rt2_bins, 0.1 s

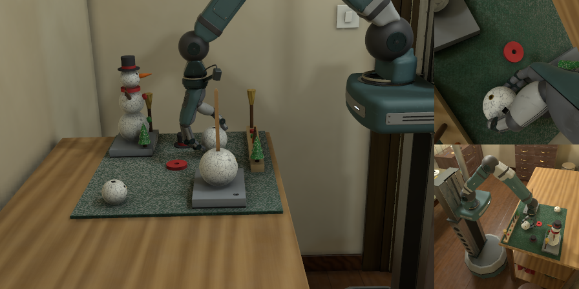R 508 34 60, -57 -19 -80, 76 25 -60, 62, tips 15 7 124, 21 84 125, 4 85 125. Base. Camera 467 1360 517, 2 -94 -34, -100 -1 -3

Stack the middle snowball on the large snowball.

0 129 129 128 128 127 105 130 128 128 128 128 128 128 128 128 128 128 128 128
